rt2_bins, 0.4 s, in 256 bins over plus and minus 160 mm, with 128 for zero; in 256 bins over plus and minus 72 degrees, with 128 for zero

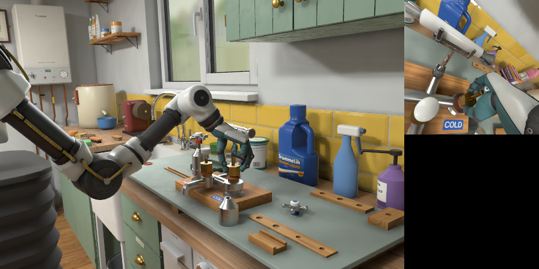R 581 -264 151, 0 0 -100, 89 -46 0, 28, tips 15 24 125, 23 67 125, 7 68 124, -10 43 56, -22 42 51. Base. Camera -80 -934 416, 63 76 -18, 77 -64 -4

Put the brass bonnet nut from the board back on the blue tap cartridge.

0 128 128 126 128 128 98 220 128 128 128 128 128 128 128 128 128 128 128 128 128 128 128 128 128 128
